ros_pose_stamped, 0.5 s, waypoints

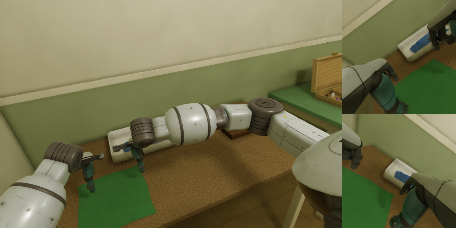R 771 257 87, 1 0 -100, 100 1 1, 49, tips 21 11 154, 21 105 155, 8 54 93. L 753 460 84, 0 0 -100, -100 -2 0, 49, tips 21 -10 154, 21 -106 154, 8 -54 93. Base. Camera 104 299 671, 84 -26 -48, -34 -94 -8
right_pose: {position: {x: 0.7712, y: 0.2567, z: 0.0873}, orientation: {x: 0.702, y: 0.712, z: 0.003, w: 0.002}}
right_gripper: {position: 0.0486}
right_thumb: {thumb_x: 0.0212, thumb_y: 0.0105, thumb_z: 0.1535}
right_index: {index_x: 0.0213, index_y: 0.1050, index_z: 0.1545}
right_middle: {middle_x: 0.0085, middle_y: 0.0539, middle_z: 0.0927}
left_pose: {position: {x: 0.7529, y: 0.4599, z: 0.0843}, orientation: {x: -0.713, y: 0.701, z: 0.000, w: 0.001}}
left_gripper: {position: 0.0492}
left_thumb: {thumb_x: 0.0213, thumb_y: -0.0104, thumb_z: 0.1536}
left_index: {index_x: 0.0213, index_y: -0.1055, index_z: 0.1544}
left_middle: {middle_x: 0.0084, middle_y: -0.0545, middle_z: 0.0926}
base: {forward: 0.0000, left: 0.0000, turn_left: 0.000}

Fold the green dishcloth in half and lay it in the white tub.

right_pose: {position: {x: 0.7111, y: 0.2892, z: 0.0426}, orientation: {x: 0.702, y: 0.712, z: -0.001, w: 0.000}}
right_gripper: {position: 0.0484}
right_thumb: {thumb_x: 0.0214, thumb_y: 0.0109, thumb_z: 0.1532}
right_index: {index_x: 0.0215, index_y: 0.1044, index_z: 0.1547}
right_middle: {middle_x: 0.0085, middle_y: 0.0541, middle_z: 0.0919}
left_pose: {position: {x: 0.7058, y: 0.4885, z: 0.0411}, orientation: {x: -0.713, y: 0.701, z: 0.001, w: 0.000}}
left_index: {index_x: 0.0214, index_y: -0.1058, index_z: 0.1543}
left_middle: {middle_x: 0.0083, middle_y: -0.0545, middle_z: 0.0927}
base: {forward: -0.0001, left: 0.0000, turn_left: 0.000}
